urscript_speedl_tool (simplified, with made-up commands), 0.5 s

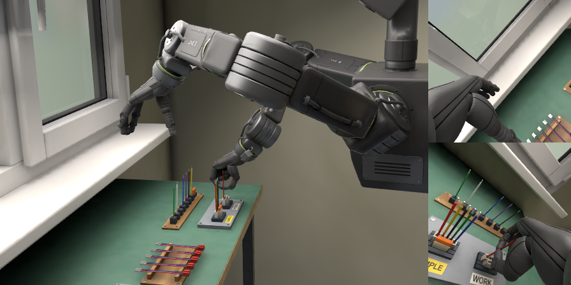R 10 486 1411, -7 100 5, -88 -8 47, 0, tips 15 33 90, 16 43 91, 6 38 52, -8 35 47, -18 36 42. L -136 252 1118, 0 100 0, 92 0 -39, 81, tips 13 10 103, 18 -89 104, 3 -90 105, -11 -90 102, -24 -88 86. Base. Camera 546, -1 24 97, 100 3 0

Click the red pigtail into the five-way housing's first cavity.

right: speedl(in_tool([-0.001, 0.003, -0.011, 0.00, 0.00, 0.00]), a=5)
right: rq_move(255)
right: set_thumb([-0.006, -0.045, 0.028])
right: set_index([-0.007, 0.040, 0.031])
right: set_middle([0.000, 0.000, 0.000])
right: set_ring([0.000, -0.001, -0.001])
right: set_little([0.000, 0.000, 0.000])
left: speedl(in_tool([0.000, -0.001, 0.001, 0.00, 0.00, 0.00]), a=5)
left: rq_move(0)
left: set_thumb([0.000, 0.000, 0.000])
left: set_index([0.000, 0.000, 0.000])
left: set_middle([0.000, 0.000, 0.000])
left: set_ring([0.000, 0.000, 0.000])
left: set_little([0.000, 0.000, 0.000])
set_base([0.000, 0.000, 0.000])
